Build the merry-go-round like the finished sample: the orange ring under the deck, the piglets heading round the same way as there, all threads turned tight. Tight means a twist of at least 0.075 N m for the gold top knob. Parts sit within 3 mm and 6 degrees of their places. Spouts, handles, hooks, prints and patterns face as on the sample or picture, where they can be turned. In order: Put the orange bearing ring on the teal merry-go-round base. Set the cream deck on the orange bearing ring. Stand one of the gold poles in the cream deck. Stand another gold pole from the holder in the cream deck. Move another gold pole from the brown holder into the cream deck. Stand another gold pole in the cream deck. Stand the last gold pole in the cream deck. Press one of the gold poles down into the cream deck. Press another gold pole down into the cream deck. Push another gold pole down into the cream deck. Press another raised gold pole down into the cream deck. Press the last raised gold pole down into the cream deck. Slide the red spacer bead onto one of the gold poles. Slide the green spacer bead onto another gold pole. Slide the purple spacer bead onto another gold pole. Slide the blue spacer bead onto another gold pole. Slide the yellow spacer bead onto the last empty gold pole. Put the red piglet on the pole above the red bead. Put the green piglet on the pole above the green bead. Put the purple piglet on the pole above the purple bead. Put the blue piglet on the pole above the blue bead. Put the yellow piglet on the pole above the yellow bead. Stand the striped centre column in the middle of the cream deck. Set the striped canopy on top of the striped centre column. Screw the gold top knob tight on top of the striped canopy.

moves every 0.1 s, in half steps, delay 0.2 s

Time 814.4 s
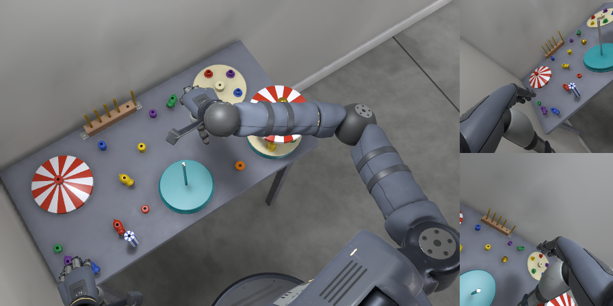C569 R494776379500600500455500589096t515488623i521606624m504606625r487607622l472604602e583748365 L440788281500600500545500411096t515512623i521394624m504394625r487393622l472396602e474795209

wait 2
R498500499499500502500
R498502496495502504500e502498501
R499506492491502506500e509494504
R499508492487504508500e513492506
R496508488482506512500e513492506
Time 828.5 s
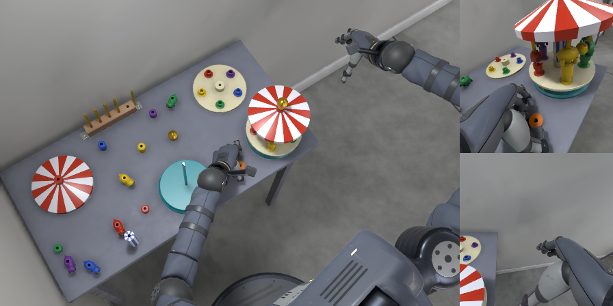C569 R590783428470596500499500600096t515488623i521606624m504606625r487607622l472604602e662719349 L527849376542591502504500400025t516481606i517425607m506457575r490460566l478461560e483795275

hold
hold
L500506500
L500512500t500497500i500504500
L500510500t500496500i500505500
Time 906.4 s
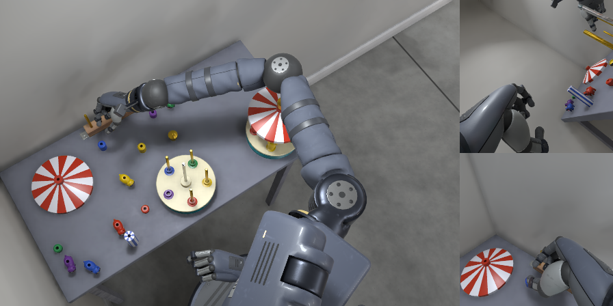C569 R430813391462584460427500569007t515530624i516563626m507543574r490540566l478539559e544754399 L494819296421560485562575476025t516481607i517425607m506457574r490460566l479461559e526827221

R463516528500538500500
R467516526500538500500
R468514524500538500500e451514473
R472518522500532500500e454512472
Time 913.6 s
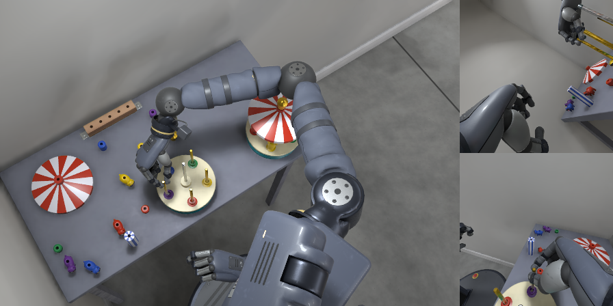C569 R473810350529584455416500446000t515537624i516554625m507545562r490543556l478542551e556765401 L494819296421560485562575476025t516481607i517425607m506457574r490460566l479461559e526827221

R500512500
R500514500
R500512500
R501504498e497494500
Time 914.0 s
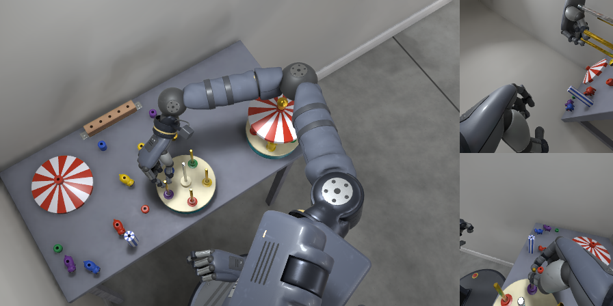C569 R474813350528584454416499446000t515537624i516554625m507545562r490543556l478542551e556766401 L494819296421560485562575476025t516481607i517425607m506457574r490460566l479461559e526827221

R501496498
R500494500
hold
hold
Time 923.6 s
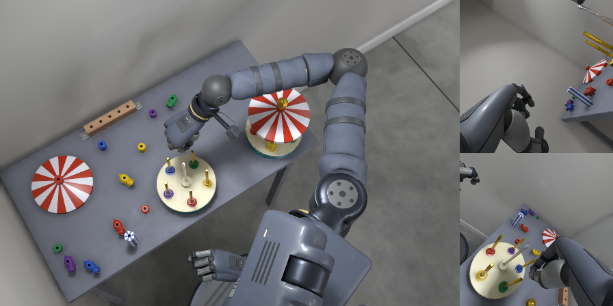C569 R488803371499600500416500446000t515542625i517552626m506543573r490540565l479539559e583752403 L495819296421560485562575476025t516481607i517425607m506457574r490460566l479461559e526827221

Rt500503499i499497499m500500497r500501498l500501498
Rt500502499i500499500m500500499r499501499l500501500
Rt500502499i500501500m500500501r500500502l500500501
Rt501505498i501497499m500500502l500500502
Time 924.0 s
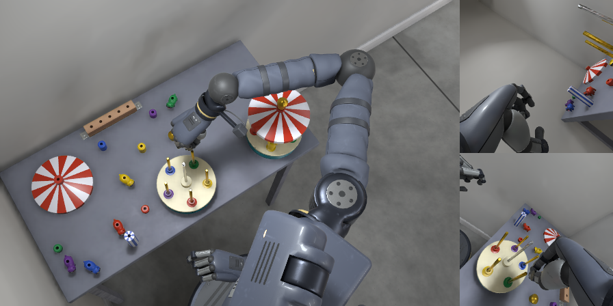C569 R491803372500600500416500446000t514540625i517550625m506543569r490541562l479539556e587752402 L495819296421560485562575476025t516481607i517425607m506457574r490460566l479461559e526827221

R500504500t501506498i501496499m500501500r500500501l500500501
R500516500t500504499i500499500
R500528497m501500500
R500528497t501505498i501497499r500500499l500500499
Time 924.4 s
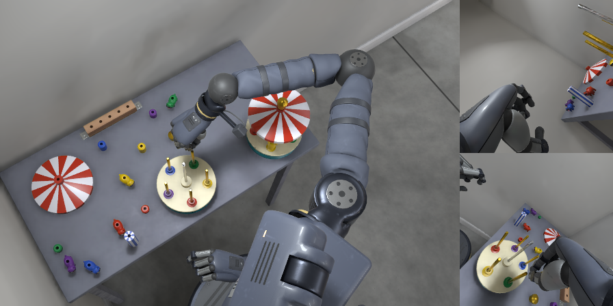C569 R491804372500600500416500446000t514539624i517550625m506544570r490541563l479540557e587752402 L495819296421560485562575476025t516481607i517425607m506457574r490460566l479461559e526827221

R500522500m500500499r500500498
R503514507t501505498l500500498
R503510510t501507498i500496498
R504512512t501509498i501492497m500500499
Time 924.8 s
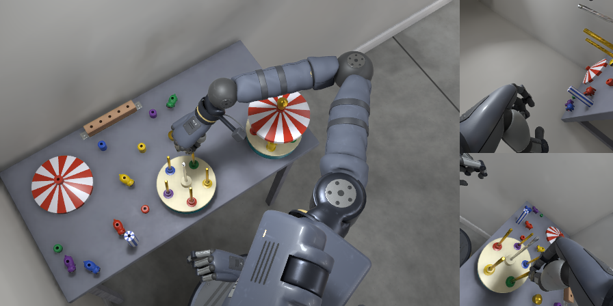C569 R491809372500600500416500446000t515539624i518550625m507544570r490541562l478540556e587754402 L495819296421560485562575476025t516481607i517425607m506457574r490460566l479461559e526827221

R504514512i501491497m500500499r500501499l501501499
R504520508t501507498i500498499
R502526501t501505499i499500500m500500501r500500501l501500501
R500528500t502511497i501490496
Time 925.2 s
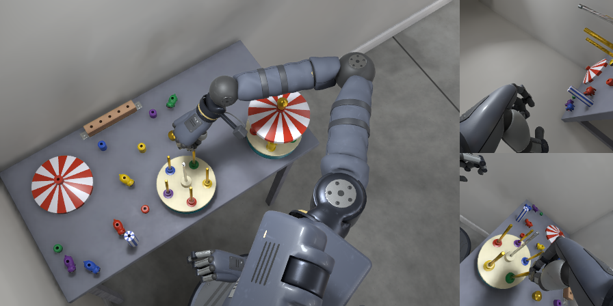C569 R491810374499600500416500446000t514539625i518548625m506544569r490541561l479540555e588754402 L495819296421560485562575476025t516481607i517425607m506457574r490460566l479461559e526827221

R500526500i501490497
R503524500m500500499r500500499l500500499
R503522500m500500498
R502512497t503502500i500502501m500500499
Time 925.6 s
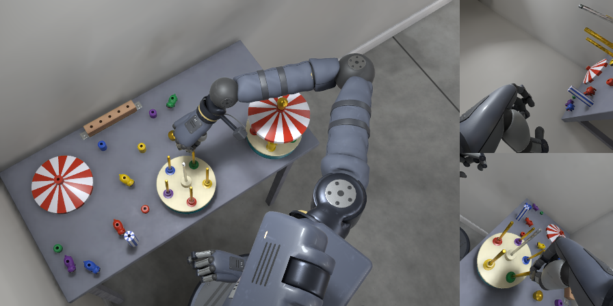C569 R491813374499600501416499446000t512541624i517549625m506544570r490541562l479540556e588755402 L495819295421560485562575476025t516481607i517425607m506457574r490460566l479461559e526827221

R502502494t503502500m500499502r500500502l500500502
R500492493m500499504r500500503l500499503
R499482492t504510497i502490496m500500502r500500502l500500502
R500468490t503507498i500495498m500500499r500500499l500500499
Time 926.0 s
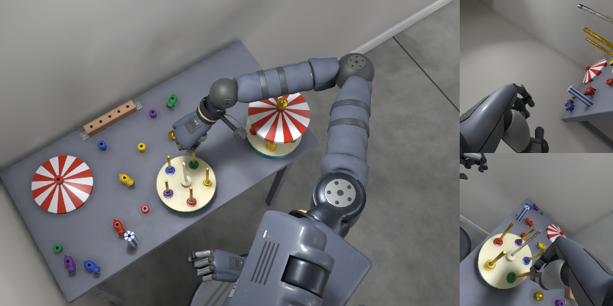C569 R491812374499600500416500446000t512540625i517550625m506544569r490541561l479540555e588755402 L495819296421560485562575476025t516481607i517425607m506457574r490460566l479461559e526827221

R506462487t503508498i500495498e503482500
R520470472t504512496i501491496m500500497r499500497l500501498e514480498
R529480455t504513496i502489496m500500497r499500497l501501498
R534486448t504513496m500500497l501501498
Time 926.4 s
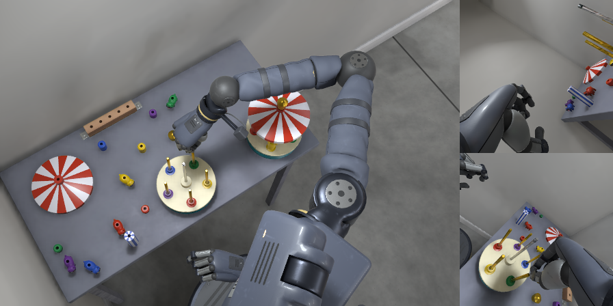C569 R492806371500600500416500446000t512541624i517550625m506543569r490541562l478540556e588753402 L495819296421560485562575476025t516481607i517425607m506457574r490460566l479461559e526827221

R533492453i502489496m500500497r500501497l501501498
R526498462t505511496m500500497l500501498
R517500473t504503499i500498499m500501498
Rt503502499i499499499m500500502r500500502l500499501
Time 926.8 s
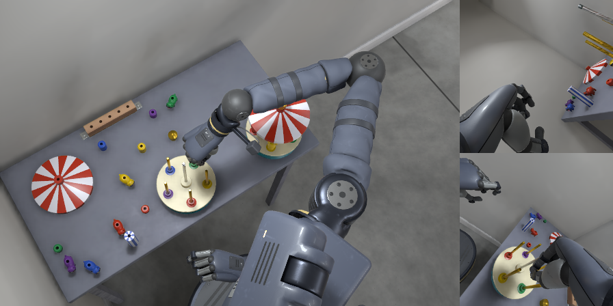C569 R499803361500600500416500446000t511542624i518550625m506543566r490541559l479541553e593751400 L495819296421560485562575476025t516481607i517425607m506457574r490460566l479461559e526827221

R502500497t503504499i500497499m500500504r500499503l501498503
hold
Ri501496499r500500501
R500504500t503504498
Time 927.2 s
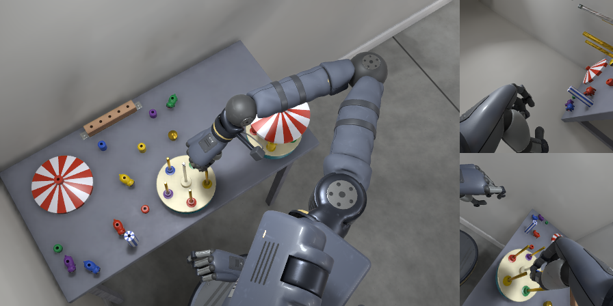C569 R501803358500600500416500446000t512541624i517551626m506544567r490541560l479540554e594751400 L495819296421560485562575476025t516481607i517425607m506457574r490460566l479461559e526827221

R498518499
R498530499
R498530499i500497499l500501500
R501522498t502504499
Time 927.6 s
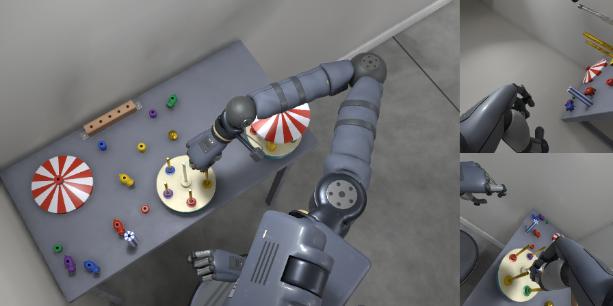C569 R501805358500600500416500446000t512541624i518551625m506544568r490541561l479540555e594752400 L495819296421560485562575476025t516481607i517425607m506457574r490460566l479461559e526827221

R508514499
R513512499
R509518501t503509497i501493497
R504524501t504513496i502490496m500501498r500501498l500500498
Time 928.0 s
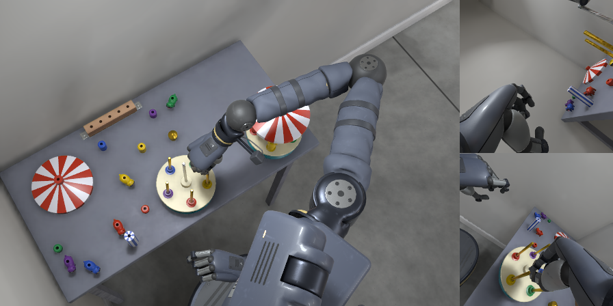C569 R501810358500600500416500446000t512540624i518550625m506544568r490541561l478540555e594753400 L495819296421560485562575476025t516481607i517425607m506457574r490460566l479461559e526827221

R500528500m500500497r500501497
R500526500l500501498
R500520500t503506499i499494498m500500497r500501498l500501498
R500504500t504506499i499492497m500501499l501500499
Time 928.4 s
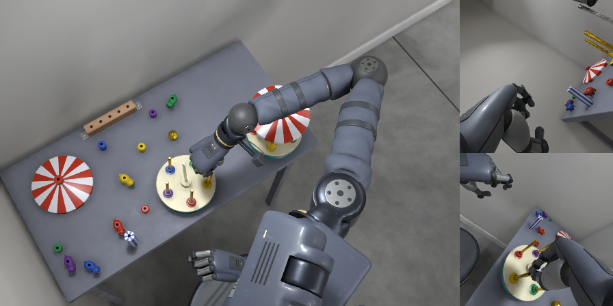C569 R502814358500600500416500446000t512544623i520547624m506544566r490542558l478541553e595754400 L495819296421560485562575476025t516481607i517425607m506457574r490460566l479461559e526827221

R500490500t505508498i499490496
R496478499t505501500i498500500m500500501r500499501l501499501
R494474498t506505499i500495498m500499502r500499502
R493472500t506500501i500503501m500499503l500500502
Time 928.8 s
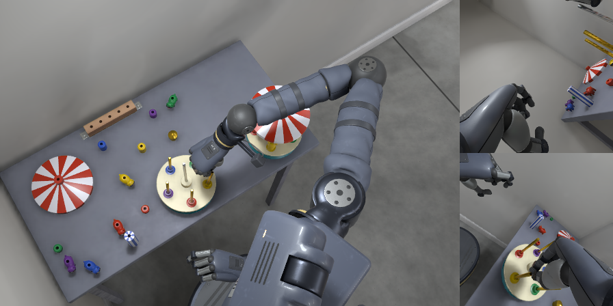C569 R502814358500600500416500446000t509543624i518547624m506545565r490543557l479541552e595755400 L495819296421560485562575476025t516481607i517425607m506457574r490460566l479461559e526827221

R496466499t506498501i499504501m500499504r500500502l500500502
R495462497t506494500i499509501m500500506r500499505
R490460486500494500500t505493500i499510500m500500506l501497504
R480462473500486500500t502504500i500499500m500500505r500499506l500499505e463486511
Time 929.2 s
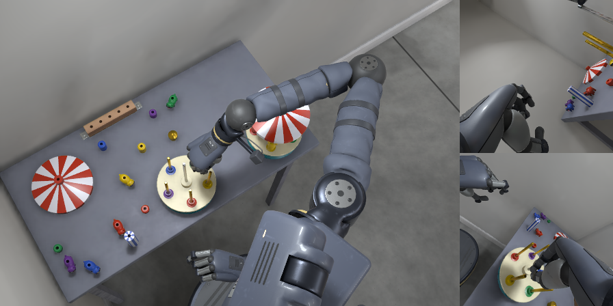C569 R501808358500600500416500446000t512540625i517551626m506543568r490542560l479540554e594753400 L495819296421560485562575476025t516481607i517425607m506457574r490460566l479461559e526827221

R468474463500482500500t501505499i501495499r500500503e444486514
R464488457500482500500t501511497i502488497m500500499r499500500l500501501
R468502458500482500500t501512496i502486495m500500497r500500497l501500497
R474510464500484500500t500507498i501492498l501501497
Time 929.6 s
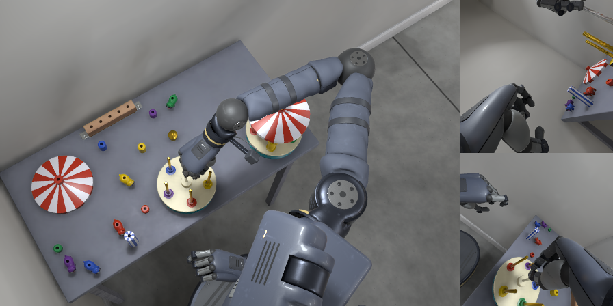C569 R497801353500600500421500439000t515540625i516554626m506543574r490540566l479539559e587751402 L495819296421560485562575476025t516481607i517425607m506457574r490460566l479461559e526827221

R481514475500490500500t500504499i500496499m500500497r500500497
R487512484500494500500m500500497r500500497l500500498
R493506493m500500497r500501498l500500498
Rt500504499i500499500m500500499l500500499
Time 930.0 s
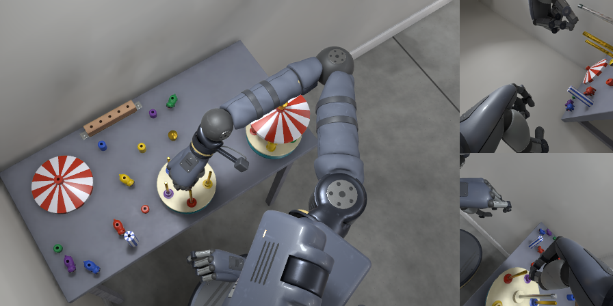C569 R491803345500600500428500430000t515540624i517551625m506543570r490540562l479540556e575752403 L495819296421560485562575476025t516481607i517425607m506457574r490460566l479461559e526827221

Rt500504499i500501500m500500502r500500502l500500502
Rm500500503r500500503
Rt501507498i501497499m500500502r500500502
Rt500504499i501500500
Ri500501500m500500501r500500501l500500501
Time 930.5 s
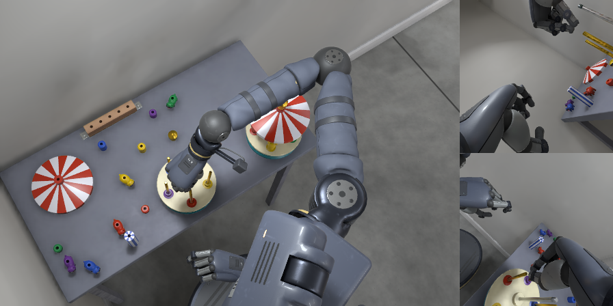C569 R490803345500600500429500430000t515539625i517551625m506543570r490541562l479540556e573752404 L495819296421560485562575476025t516481607i517425607m506457574r490460566l479461559e526827221

Rt500503499m500500502
Rr500499502l500500501
Rl500500501
R500506500i500501500m500500501
R500522500
R501530498
R501526498
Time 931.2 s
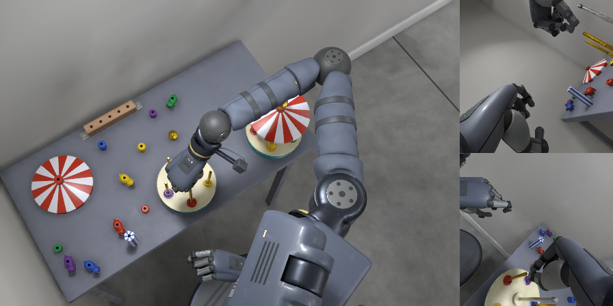C569 R490803345500600500429500430000t514539625i517550625m506543573r491540565l478540558e574752404 L495819296421560485562575476025t516481607i517425607m506457574r490460566l479461559e526827221

R501520498
R502516494
R502514490t501510497i501494498m500500499r500501499
R503522492t501511497m500500497r500500498l501500498
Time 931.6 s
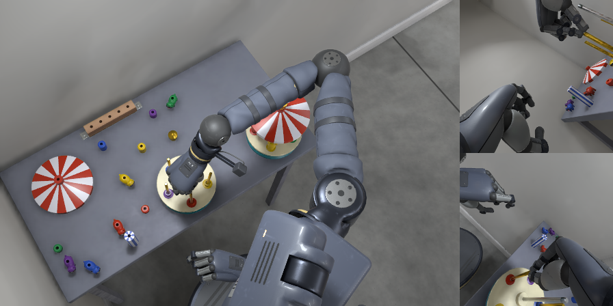C569 R490809344500600500429500430000t514539625i517550625m506543573r490540565l478540558e573755403 L495819296421560485562575476025t516481607i517425607m506457574r490460566l479461559e526827221

R501528498i501494498r500500497
R499530502t501511497i501494498m500500497l501500498
R499526502i501493497m500500497r499500497l500500498
R503524502r499501498
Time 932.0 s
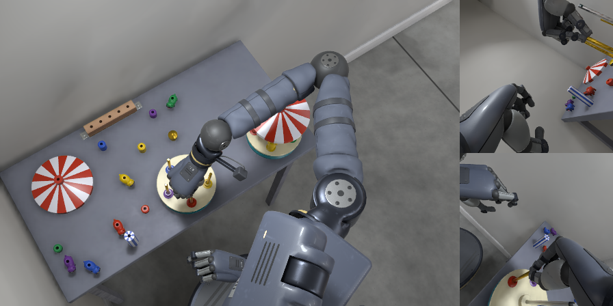C569 R490812343500600500429500430000t514539625i518549625m506543571r491540563l479540557e573757403 L495819296421560485562575476025t516481607i517425607m506457574r490460566l479461559e526827221

R504520505t502513497m500501498l500501498
R501510508t502513497i500494498r500501499e502494501
R500498510
R499490509
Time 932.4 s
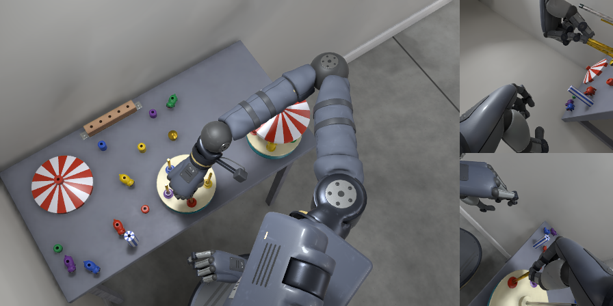C569 R490813342499600500429499430000t514538625i518548624m506543568r490540561l479540555e573757403 L495819295421560485562575476025t516481607i517425607m506457574r490460566l479461559e526827221

R500478507t502513497i501492497
R500466503t502503499i500501500l500499501
R507460507500502500500t502505498i500498499m500499503r500500502l500499502
R518460520500508500500t502507497i501494498r500500503l500499503
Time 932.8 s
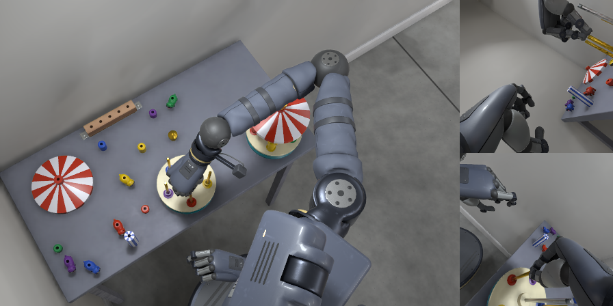C569 R490811344500600500429500430000t513540625i517550625m506544568r490541560l479541554e573755403 L494819296421560485562575476025t516481607i517425607m506457574r490460566l479461559e526827221

R530468533500514500500t502514495i502486495m500500501r500500501l501500500
R539486542500518500500m500500497r500501497l501501498
R541502543500518500500r500500497
R537516538498516499500t503510497i502490497m500500497r500500497l500501498
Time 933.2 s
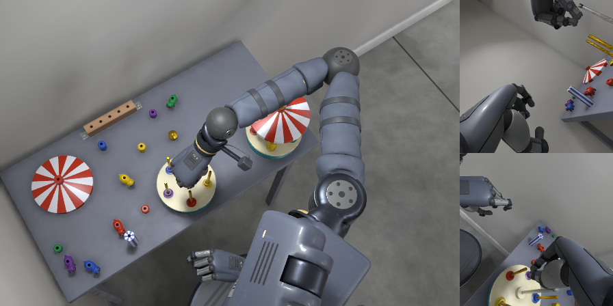C569 R494802348500600500425500434000t514542625i516552626m506543570r490541562l478540557e581752403 L494819296421560485562575476025t516481607i517425607m506457574r490460566l479461559e526827221

R530520531498514499500t502504499i501496499m500501498r500501498l500501498
R519520521500510500500t502503498i501497499m500501500r500501500l500499500
R512514514t501503499i500499500m500500503r500500503l500499502
R505506506501502498500t501504498i500498499m500499504r500499504l500499503
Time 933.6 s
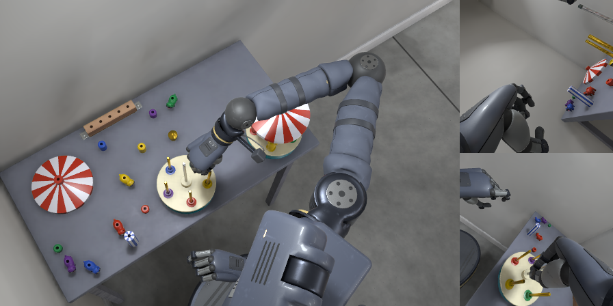C569 R502804356500600499417500444000t514541625i517551625m506544566r490541559l479541553e595752400 L495819296421560485562575476025t516481607i517425607m506457574r490460566l479461559e526827221

Rm500499504l500499503
R498500499
Rt501502499i500502500m500500502r500500502l501500502
Rt501503499m500500502l501500502
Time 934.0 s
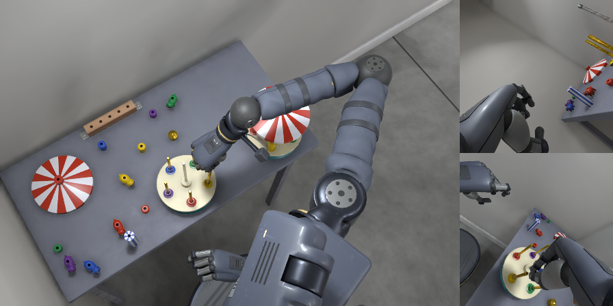C569 R503806358500600500416500446000t514539625i517550625m506543570r490541562l478540556e597752399 L495819296421560485562575476025t516481607i517425607m506457574r490460566l479461559e526827221

Rm500500502r500499502
Rt501504499i500502500
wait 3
R497516500
R497530500
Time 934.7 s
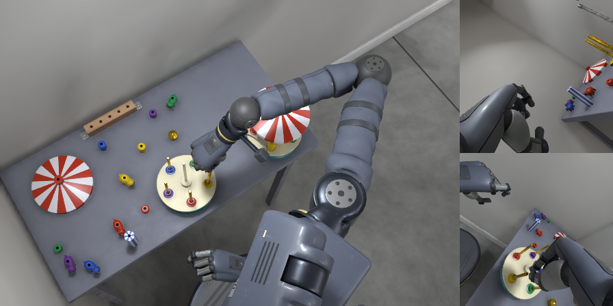C569 R503806358500600500416500446000t514539625i517550625m506543573r490540565l479539559e597753399 L495819296421560485562575476025t516481607i517425607m506457574r490460566l479461559e526827221

R499530502
R499522502
R494514498
R491512496
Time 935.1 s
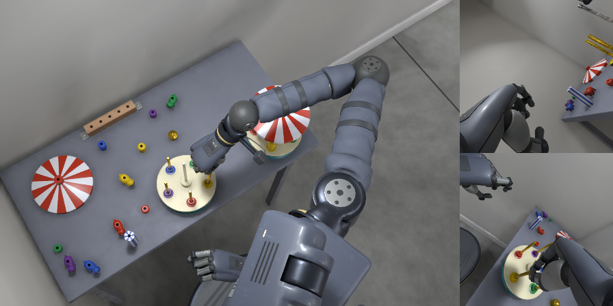C569 R503811358500600500416500446000t514539625i517550625m506543573r490540565l479539559e596754399 L495819296421560485562575476025t516481607i517425607m506457574r490460566l479461559e526827221

R492518497500500500500t502511497i502494497m500500499r500501499l500500499
R496524499t502512497m500500497r500500498l500500498e493502503
R499524502i501495498r500500497e492500501
R502520504t502507498i498504501r500500498
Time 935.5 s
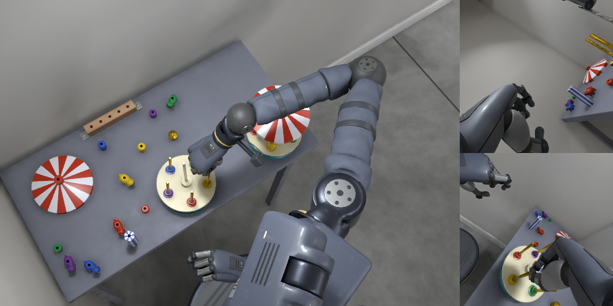C569 R501813358499600500416499446000t513538625i519547624m506543572r490540564l479539558e594755400 L495819296421560485562575476025t516481607i517425607m506457574r490460566l479461559e526827221

R502512504t503506499i498506502m500500501r499500500
R500500503t503506499m500500502r500500502l500500502
R500490503t503506499i499504501m500500503r500500503
R499482502t504514497i501493497m500500499r500501500l500501500
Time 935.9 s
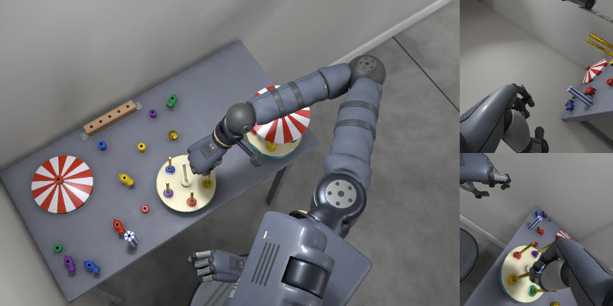C569 R501813358500600500416500446000t512538625i518547624m506543571r490540562l479539557e594754400 L495819296421560485562575476025t516481607i517425607m506457574r490460566l479461559e526827221

R500476500t503504499i499502500m500500499r500501500l500500499
R501474498m500500501l501500500
R500474500r500499502l501499501
R500476500l500500502
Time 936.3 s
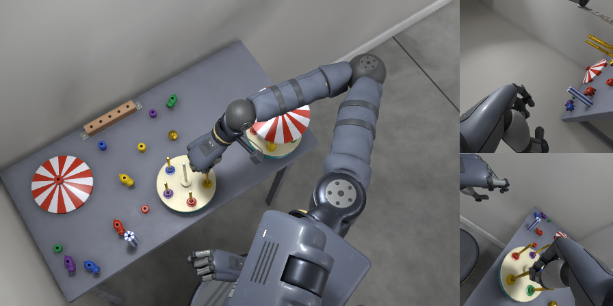C569 R501809358500600500416500446000t512539625i518547624m506543571r490541564l478540557e594753400 L495819296421560485562575476025t516481607i517425607m506457574r490460566l479461559e526827221

R500484500m500500501
Rm500500501l500500501
hold
hold
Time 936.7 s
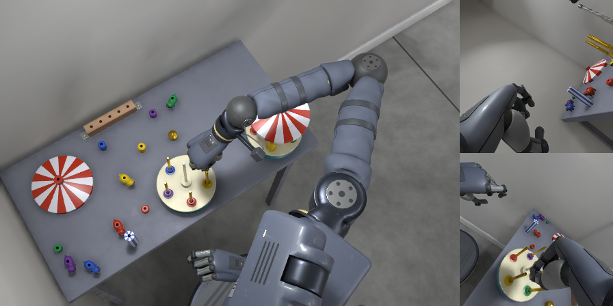C569 R501805358500600500416500446000t512539625i517549625m506543573r490540565l478539559e595752400 L495819296421560485562575476025t516481607i517425607m506457574r490460566l479461559e526827221

hold
Rt503504499
Ri500503501r500500501
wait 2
Rt503505499i500501500
Rt502506499i500499500r500501499
Rt502504499m500500499l500500499
Ri500501500
